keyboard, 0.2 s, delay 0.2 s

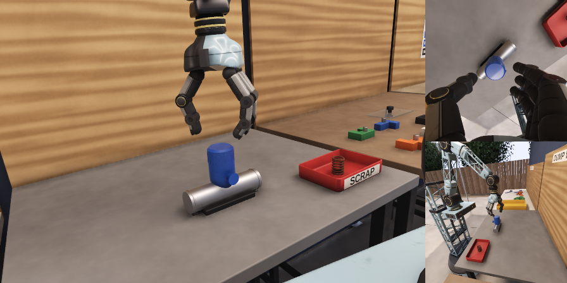R 1 150 600, 1 100 0, 96 -1 -28, 81, tips 0 -53 176, 30 43 178, 0 52 178, -30 45 178. Camera 329, -3 30 95, 100 9 0

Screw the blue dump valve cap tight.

> r20 z26 thumb 0 -2 0 index 0 2 0 middle 0 2 0 ring 0 2 0
